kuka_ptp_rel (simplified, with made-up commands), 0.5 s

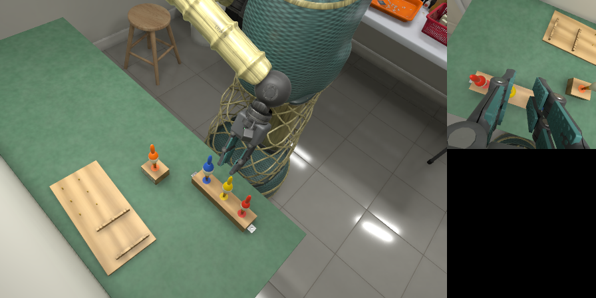R joints 124 4 73 111 -92 -72 104, 608 231 1031, 49 3 -87, 5 -100 -1, 28. Torso joints 571. Base. Camera 1005 439 1735, -48 -30 -82, -67 73 13

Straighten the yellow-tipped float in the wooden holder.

PTP_REL {A1 -0.49, A2 -5.67, A3 -1.97, A4 -6.44, A5 4.48, A6 -6.31, A7 14.09}
